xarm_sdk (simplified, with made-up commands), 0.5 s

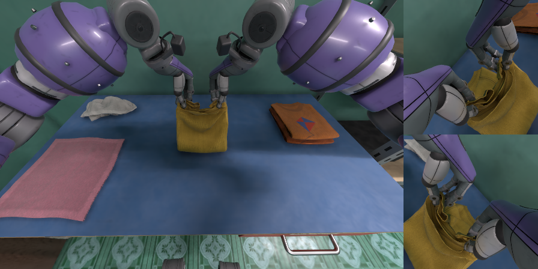R 541 -51 931, -19 1 -98, 89 43 -17, 0, tips 15 43 123, 19 59 125, 3 58 125, -13 53 122. L 541 54 931, -19 0 -98, -89 42 18, 0, tips 17 -44 122, 22 -59 125, 5 -57 124, -13 -52 122. Base. Head 0 49. Camera 200 0 1180, 66 0 -75, 0 -100 0
right.set_servo_cartesian([541.4, -50.8, 931.0, -170.0, -5.0, 114.8])
right.set_gripper_position(3)
right.move_thumb(14.6, 43.0, 122.8)
right.move_index(18.7, 58.8, 124.9)
right.move_middle(3.1, 57.8, 124.8)
right.move_ring(-12.8, 52.6, 121.6)
left.set_servo_cartesian([540.7, 53.6, 931.3, 169.8, -4.8, -114.3])
left.set_gripper_position(0)
left.move_thumb(17.1, -43.8, 122.2)
left.move_index(22.0, -58.6, 125.4)
left.move_middle(4.9, -56.5, 124.3)
left.move_ring(-12.9, -52.3, 121.6)
base.move(0.0, 0.0, 0.0)
head.move(-0.1, 48.7)

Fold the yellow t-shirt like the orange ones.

right.set_servo_cartesian([538.6, -50.8, 932.7, -170.2, -4.9, 114.8])
right.set_gripper_position(0)
right.move_thumb(20.6, 78.7, 101.4)
right.move_index(19.7, 35.5, 114.5)
right.move_middle(4.3, 46.3, 119.4)
right.move_ring(-12.8, 53.4, 121.6)
left.set_servo_cartesian([537.9, 53.5, 933.0, 170.1, -4.7, -114.4])
left.move_thumb(20.8, -78.0, 101.2)
left.move_index(19.7, -34.8, 114.5)
left.move_middle(5.0, -45.6, 118.5)
left.move_ring(-12.9, -53.1, 121.6)
base.move(-3.0, 0.0, 0.0)
